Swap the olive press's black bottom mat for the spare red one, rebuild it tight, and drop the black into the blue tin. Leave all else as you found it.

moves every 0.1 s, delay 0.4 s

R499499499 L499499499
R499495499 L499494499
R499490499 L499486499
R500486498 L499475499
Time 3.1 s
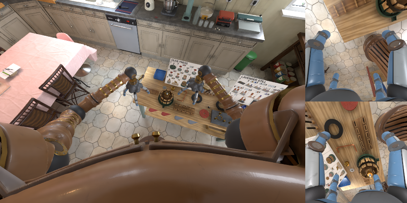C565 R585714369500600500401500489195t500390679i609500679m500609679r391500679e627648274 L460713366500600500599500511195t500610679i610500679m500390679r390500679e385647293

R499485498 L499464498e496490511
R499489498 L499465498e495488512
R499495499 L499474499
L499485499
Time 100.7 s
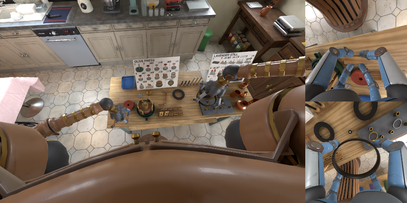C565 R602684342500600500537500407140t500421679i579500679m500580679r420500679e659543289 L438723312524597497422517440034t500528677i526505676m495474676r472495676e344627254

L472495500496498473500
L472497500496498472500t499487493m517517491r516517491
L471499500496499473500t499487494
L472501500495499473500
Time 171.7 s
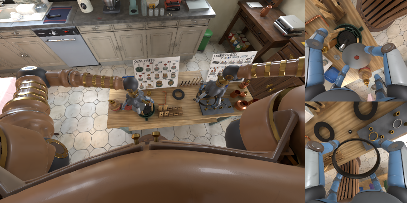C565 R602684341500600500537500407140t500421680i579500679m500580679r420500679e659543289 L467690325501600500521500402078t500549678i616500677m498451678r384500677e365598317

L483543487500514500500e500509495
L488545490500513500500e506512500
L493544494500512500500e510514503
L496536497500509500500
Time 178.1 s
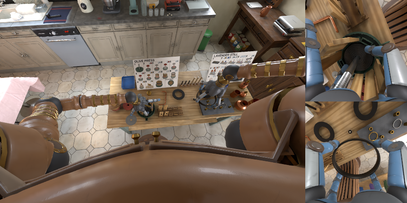C565 R602684342500600500537500407140t500421680i579500679m500580679r420500679e659543290 L481724336529595513539500408078t500549678i642500661m501452678r356500660e365628297

Li496500502r508500505
Li498500501r508500505
L499503499i499500501r508500505
L499501499i495500503r508500504
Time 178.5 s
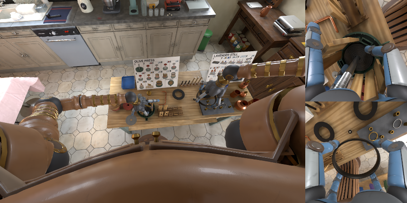C565 R602684342500600500537500407140t500421680i579500679m500580679r420500679e659543290 L481724336529595513539500408078t500549678i632500669m501452678r367500668e365628297

L499498499i496500503r505500502
L499494499i498500501r503500501
L499487500t500491497r504500501
L499481500i503500498e497490506
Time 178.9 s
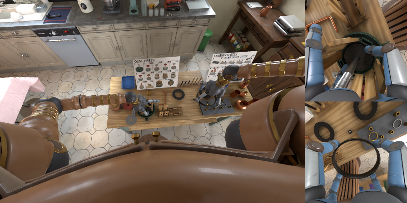C565 R602684342500600500537500407140t500421680i579500679m500580679r420500679e659543290 L481724336529595512539500408078t500549678i629500671m501452678r377500674e365628297

L499475499e496487507
L499471499e495487507
L499470499e495487507
L500469499e496487507
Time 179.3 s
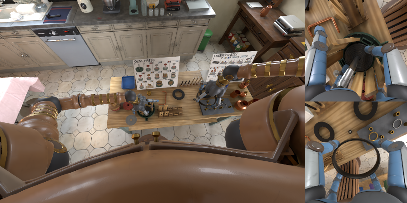C565 R602683341500600500537500407140t500421680i579500679m500580679r420500679e659543289 L481721336528595512539500408078t500549678i622500675m499452678r383500676e365627297

L499469499e496486507
L499470499e496487507
L499470499e497487507
L499469498e497486508
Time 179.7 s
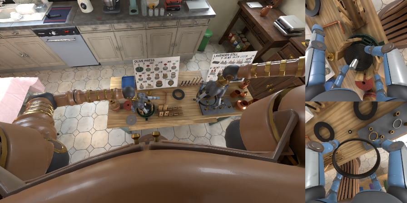C565 R602684341500600500537500407140t500421680i579500679m500580679r420500679e659543289 L481708336529595512539500408078t500549678i627500672m499452678r385500677e362622300

L500469498e498486508
L503471499e501488510
L521478498500498500500e518499519
L540485497500495500500e536511529
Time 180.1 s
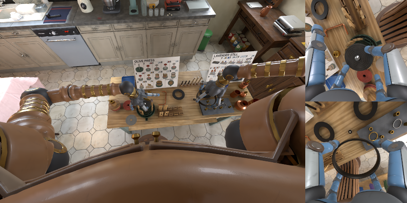C565 R602684341500600500537500407140t500421680i579500679m500580679r420500679e659543289 L481694336529595512539500408078t500549678i627500672m499452678r385500677e360616302

L551491496500494500500e548518532
L553495496500494500500e553518530
L554497495500494500500e555518526
L553499494501494500500e557517522
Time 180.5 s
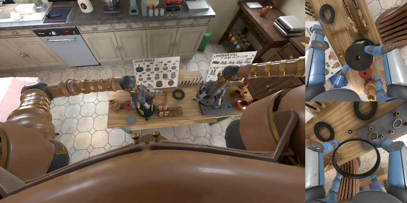C565 R602684342500600500537500407140t500421680i579500679m500580679r420500679e660543290 L488684336528595513541500409078t500549678i627500672m499452678r385500677e363612308

L553501495501494500500e557515519
L553502495501494499500e557513516
L553504496501494499500e557511512
L552507496501494499500e556510508
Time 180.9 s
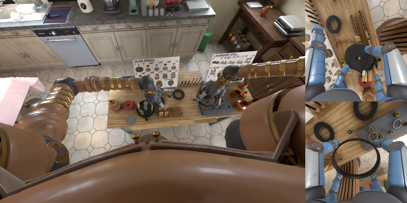C565 R602684341500600500537500407140t500421680i579500679m500580679r420500679e659543289 L511682334526595514550499413078t500549678i627500672m499452678r385500677e385620321

L549511496501494499500e551509504
L544516496501495499500e545509500
L531526497502496499500e531512494
L518537498e516516490
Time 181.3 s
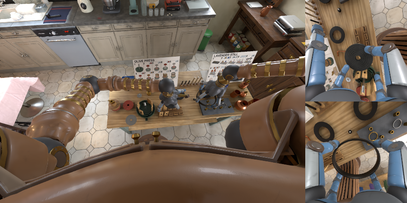C565 R601684341500600500537500407140t500421680i579500679m500580679r420500679e659543289 L535683333524596517558500419078t500549678i627500672m499452678r385500677e411625328

L506545499501499498500e505517488
L500548499e499517486
L498548500e499517486
L498547499e500516487
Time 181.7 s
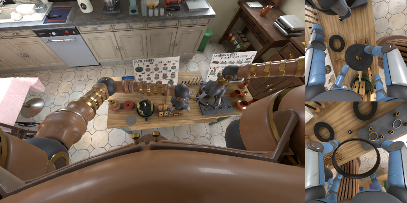C565 R601684341500600500537500407140t500421680i579500679m500580679r420500679e658543289 L552693332522596519564500423078t500549678i627500672m499452678r385500677e431630329

L498539499e501513489
L498528499e501509492
L497517500
L497508500
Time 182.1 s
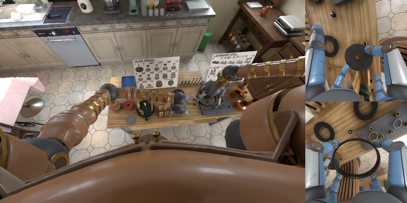C565 R601684341500600500537500407140t500421680i579500679m500580679r420500679e658543290 L553714332523595520565500424078t500549678i627500672m499452678r385500677e433637323

L498502500
hold
hold
Lm501513496
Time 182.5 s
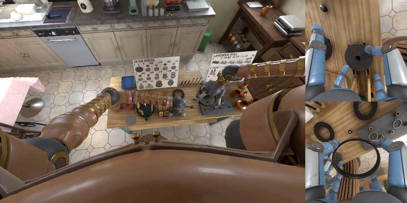C565 R601684341500600500537500407140t500421680i579500679m500580679r420500679e658543289 L553725332524595520564500423078t500549678i627500672m499452678r385500677e433641319

Lt500495498i505500496m501508497r492500497
Lt500502500i514500490m501499500r480500490
Lt500507501i513500490m501492501r476500486
Lt500508501m500491501r482500488
Lr490500492
Lt500502500i504500497r493500494
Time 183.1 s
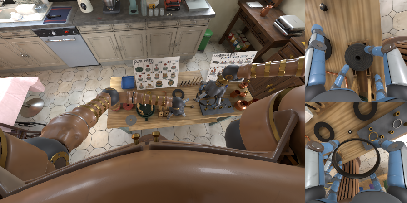C565 R601684341500600500537500407140t500421680i579500679m500580679r420500679e658543289 L553726332524595520564500423078t500549678i628500672m500452678r380500675e433642319

Li505500496m500499500
Li505500496r496500496
Li505500496
Li505500496
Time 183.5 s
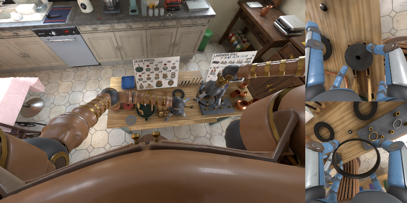C565 R601684341500600500537500407140t500421680i579500679m500580679r420500679e658543289 L553726332524595520564500423093t500557679i636500666m500444679r358500662e433642319

Li505500496r496500496
Li505500496
L499498499r495500496
L498489499
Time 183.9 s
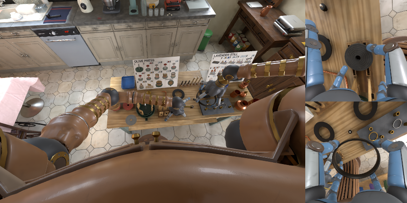C565 R601684341500600500537500407140t500421680i579500679m500580679r420500679e658543289 L553726332524595520564500423094t500557679i641500662m500443679r357500661e433642319

L495478499
L488466500499499501500i502500498r499500499e492488510
L479459502498498502500e486483513
L471458503497497502500e479484511
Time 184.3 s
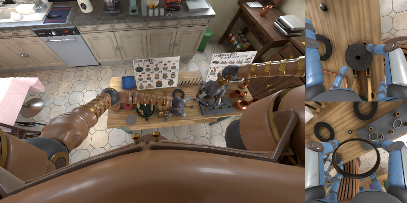C565 R601684341500600500537500407140t500421680i579500679m500580679r420500679e658543289 L553725332524595520564500423094t500557679i645500659m500443679r355500659e433641319

L464462504497497502500i503500497e473486509
L460465505497497503500e470486507
L457468505497497503500e468486504
L455471506497497503500e466486501
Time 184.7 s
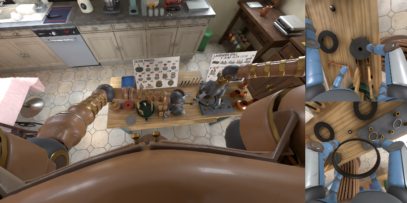C565 R601684341500600500537500407140t500421680i579500679m500580679r420500679e658543289 L546710333522596519566499425094t500557679i644500660m500443679r354500657e428637322

L454475506497498503500e464487499
L452477506497498503500e463487497
L451479506497497503500e463486495
L450481506497497503500e462485492
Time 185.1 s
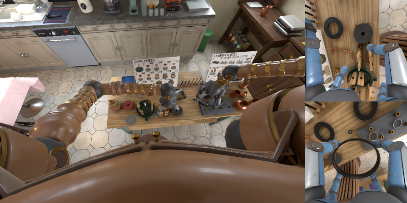C565 R601684341500600500537500407140t500421680i579500679m500580679r420500679e658543289 L529695335519597516569498428094t500557679i644500660m500443679r354500657e413631324

L449484506497497503500e462486489
L448487506497497503500e462486487
L448489506497497503500e462486484
L447492507497497503500e463487481
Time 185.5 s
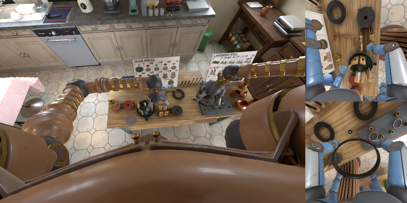C565 R601684341500600500537500407140t500421680i579500679m500580679r420500679e659543289 L508685338516598513572498430094t500557679i644500660m500443679r354500657e395626322

L447497507497497503500e464487479
L447502506497497503500e466488477
L448507506497497503500e468490475
L450513506498497503500e472493475
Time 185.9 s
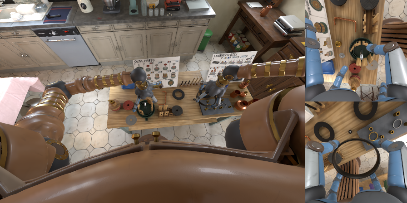C565 R602684341500600500537500407140t500421680i579500679m500580679r420500679e659543289 L486680341512599510575498434094t500557679i644500660m500443679r354500657e377620315

L452519506498497503500e477495475
L457528505498497503500e483500477
L463535504498498503500e489504481
L471541503498498503500e495509486
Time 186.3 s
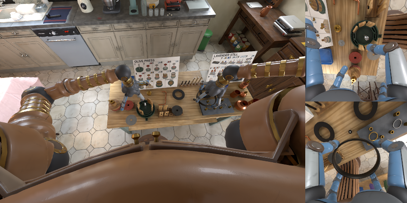C565 R602684341500600500537500407140t500421680i579500679m500580679r420500679e659543289 L463682344508599506578498437094t500557679i644500660m500443679r354500657e361615304

L478545502498497502500e501512490
L485548501498497502500e506515494
L490546500499497502500e510517497
L494535500500498502500
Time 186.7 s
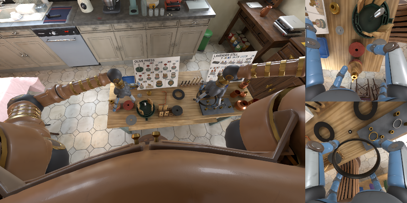C565 R602684341500600500537500407140t500421680i579500679m500580679r420500679e659543289 L445695347504600503580499440094t500557679i644500660m500443679r354500657e353615293

L497522499
L499510499
L499502499500500500500
L499499499
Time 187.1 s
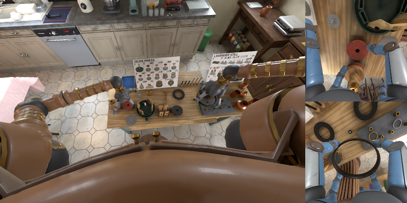C565 R602684341500600500537500407140t500421680i579500679m500580679r420500679e659543289 L439716347501600500583499444094t500557679i644500660m500443679r354500657e355621289

hold
L499500499
L499503498
L499506497
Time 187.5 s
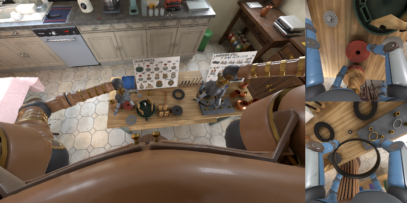C565 R602684341500600500537500407140t500421680i579500679m500580679r420500679e659543289 L439720347500600500583500444094t500557679i644500660m500443679r354500657e356624289

L500510496
L500514496
L499514496
L499511497e503503501
L499508499e502501502
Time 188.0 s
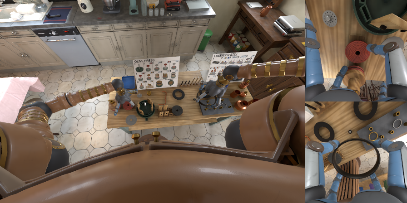C565 R602684341500600500537500407140t500421680i579500679m500580679r420500679e659543289 L439721347500600500583500444094t500557679i644500660m500443679r354500657e356625288

L499505499
L499502499
hold
Li502500498m500503500
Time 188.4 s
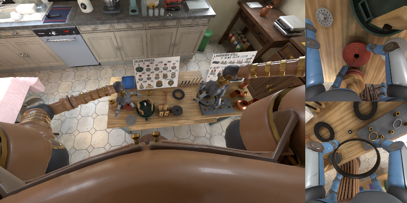C565 R602684341500600500537500407140t500421680i579500679m500580679r420500679e659543289 L439727346500600500583500444094t500557679i644500660m500443679r354500657e358627287

Lm500509500
Lt500499500m500502500
Lt500495499i502500498m500504499r502500502
Lt500494499i499500500m500504498r505500504
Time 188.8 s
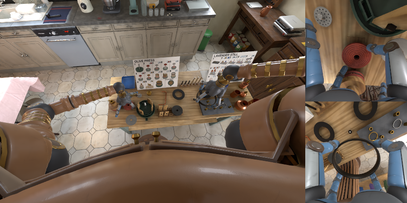C565 R602684341500600500537500407140t500421680i579500679m500580679r420500679e659543289 L439729346500600500583500444094t500557679i644500660m500443679r354500657e358627287

Lt500492499i499500501m500507498r505500505
Li499500501r505500504
Lt500494499i500500499m500507499r506500505
Lt500495499i498500501m500508499r506500505
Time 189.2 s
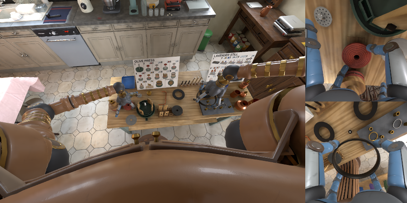C565 R602684341500600500537500407140t500421680i579500679m500580679r420500679e659543289 L439729346500600500583500444087t500555679i642500661m500448679r354500658e358627287

L499500499t500494498i497500502m500509498r506500505
L499498499t500493498i492500506m500510497r504500503
L500494499t500492498m500511497r501500501
L500484498501501500500t500491497i492500505m500512496r501500500
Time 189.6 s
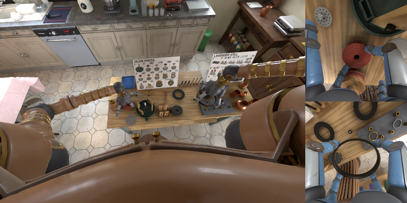C565 R602684341500600500537500407140t500421680i579500679m500580679r420500679e659543289 L439729346500600500583500444079t500550678i639500664m500451678r361500664e358627287

L502473498501504500500t500490497i495500503m501514496r500500499
L507461497500508500500i495500503m501515495r501500500e495480514
L514453495499511500500t500489497i494500504m501516495r499500499e497476521
L522452494500512500500t500488496i493500504m501517494r497500498e502478524
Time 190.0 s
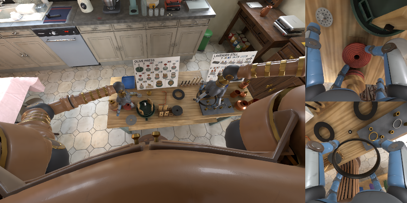C565 R602684341500600500537500407140t500421680i579500679m500580679r420500679e659543289 L439727346500600500583500444079t500550678i631500669m499451678r367500668e358627287

L528455492500513500500e508482527
L534459490499513500500r497500498e515486531
L539463489499513500500i497500501e521490533
L543468489499514500500e527492535
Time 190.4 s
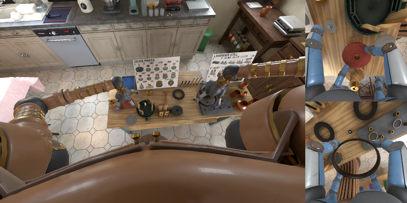C565 R602684341500600500537500407140t500421680i579500679m500580679r420500679e659543289 L444709345500600501574500433079t500550678i625500673m499451678r374500673e355619292

L545474488500513500500i497500501e532494536
L546485487500513500500i497500501e535499533
L543495488500512500500e536503528
L529504491500508500500e526505517
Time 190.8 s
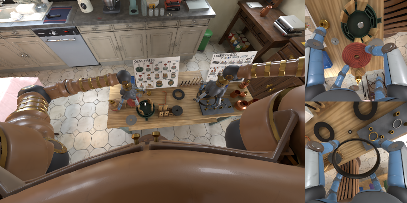C565 R602684341500600500537500407140t500421680i579500679m500580679r420500679e659543289 L459692341500600501560501420079t500550678i619500676m499451678r373500673e360613304

L514510495500505499500e514505507
L504507497
hold
L499500499
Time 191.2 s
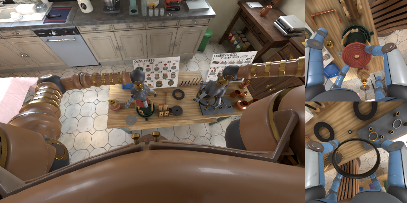C565 R602684341500600500537500407140t500421680i579500679m500580679r420500679e659543289 L479687336499600501543501410079t500550678i616500677m499451678r374500673e374612318

hold
hold
L499499499
L499500499
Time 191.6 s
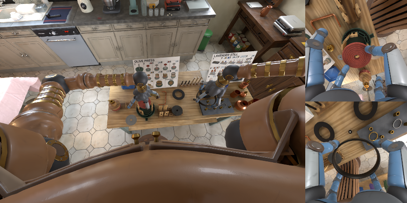C565 R602684341500600500537500407140t500421680i579500679m500580679r420500679e659543289 L481689335500600501541501409079t500550678i616500677m499451678r374500673e378613320

L499502499
L499506499
L500510499499500500500
L500516499
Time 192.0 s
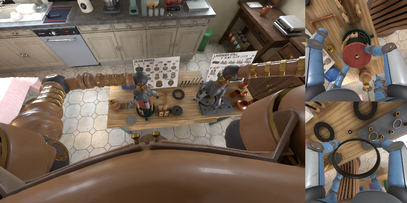C565 R602684341500600500537500407140t500421680i579500679m500580679r420500679e659543289 L481689336500600501541500409079t500550678i616500677m499451678r374500673e378613320

L499523499
L499528499e503510496
L499530498
L499531499
